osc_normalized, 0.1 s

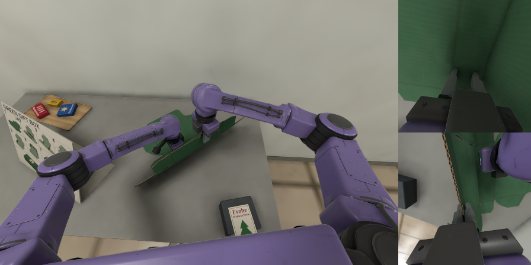R 473 -73 185, -1 -1 -100, 87 49 -1, 7. L 519 57 15, 1 0 -100, -87 -50 0, 35. Base. Head -7 54. Camera 119 -8 720, 58 -7 -81, -12 -99 0

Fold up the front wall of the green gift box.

[-0.080, -0.046, -0.047, 0.000, 0.000, 0.000, 1.00, 0.000, 0.000, 0.000, 0.000, 0.000, 0.000, 0.24, 0.000, 0.000, 0.000, 0.000, 0.000]
